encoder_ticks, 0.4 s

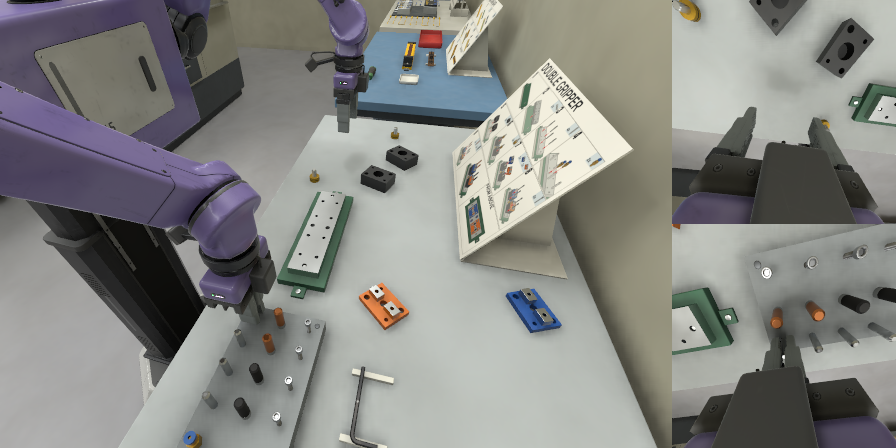R joints 136 31 26 123 -53 -51 70, 411 -194 51, 0 0 -100, 4 -100 0, 8. L joints 157 7 -13 119 9 -43 -2, 427 342 122, 0 0 -100, 0 -100 0, 76. Torso joints 772. Base. Camera 606 -409 471, -20 71 -68, 96 27 0
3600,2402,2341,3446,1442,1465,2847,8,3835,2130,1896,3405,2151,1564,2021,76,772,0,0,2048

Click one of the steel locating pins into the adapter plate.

3617,2403,2424,3438,1513,1374,2892,0,3833,2131,1896,3403,2151,1564,2021,76,773,0,0,2048
